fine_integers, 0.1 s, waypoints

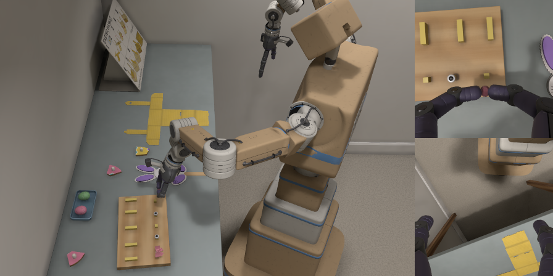R 288 -193 265, 0 0 -100, 0 100 0, 126, tips 0 -74 146, 0 74 147. L 426 465 81, 30 18 -94, 51 -86 0, 7, tips 0 13 130, 0 -10 131. Base. Camera -147 1374 1327, 29 -67 -68, -90 -43 4
28844,-19265,26539,-17,-31389,8,12610,0,-7438,14612,0,7363,14674,42601,46514,8102,-28941,-7985,-5170,655,0,1288,13035,0,-1027,13062,0,0,0

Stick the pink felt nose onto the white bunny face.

28769,-19266,26567,-11,-31391,-28,12610,0,-7437,14613,0,7361,14675,44916,41401,8117,-28886,-8430,-5094,0,0,1008,12860,0,-710,12920,0,1,0
